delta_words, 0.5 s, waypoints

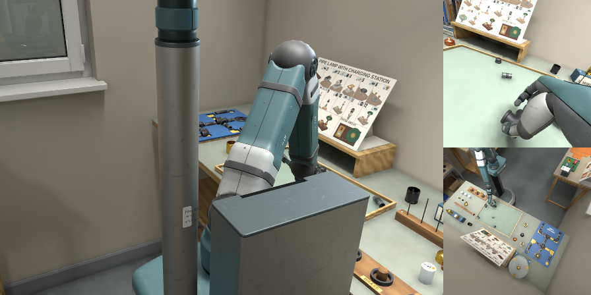R 292 687 1151, -21 90 37, 87 0 49, 24, tips 15 20 125, 15 74 125, 6 43 74. Base. Camera 743, 1 41 91, 100 -3 0

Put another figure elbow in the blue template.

R down 25 away 1 close 1t500500499i500500500m500500500
